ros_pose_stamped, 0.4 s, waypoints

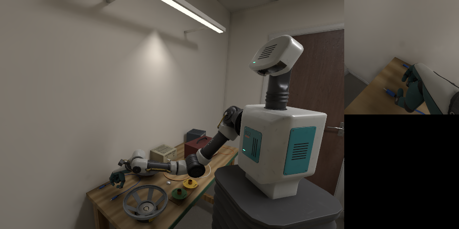R 602 -381 50, 26 27 -93, 72 -69 0, 10, tips 17 29 106, 18 65 108, 6 44 74, -10 40 66, -21 39 60. Base. Camera 454 443 646, -21 -95 -22, -98 21 0
pose: {position: {x: 0.6021, y: -0.3807, z: 0.0501}, orientation: {x: -0.903, y: -0.387, z: -0.174, w: 0.075}}
gripper: {position: 0.0100}
thumb: {thumb_x: 0.0173, thumb_y: 0.0293, thumb_z: 0.1064}
index: {index_x: 0.0177, index_y: 0.0648, index_z: 0.1075}
middle: {middle_x: 0.0061, middle_y: 0.0437, middle_z: 0.0739}
ring: {ring_x: -0.0098, ring_y: 0.0401, ring_z: 0.0659}
little: {little_x: -0.0215, little_y: 0.0387, little_z: 0.0596}
base: {forward: 0.0000, left: 0.0000, turn_left: 0.000}

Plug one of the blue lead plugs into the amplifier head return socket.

pose: {position: {x: 0.6074, y: -0.3572, z: -0.0033}, orientation: {x: -0.903, y: -0.386, z: -0.174, w: 0.076}}
gripper: {position: 0.0098}
thumb: {thumb_x: 0.0174, thumb_y: 0.0286, thumb_z: 0.1065}
index: {index_x: 0.0173, index_y: 0.0648, index_z: 0.1074}
middle: {middle_x: 0.0060, middle_y: 0.0437, middle_z: 0.0741}
ring: {ring_x: -0.0099, ring_y: 0.0402, ring_z: 0.0658}
little: {little_x: -0.0213, little_y: 0.0387, little_z: 0.0595}
base: {forward: -0.0003, left: 0.0001, turn_left: 0.000}
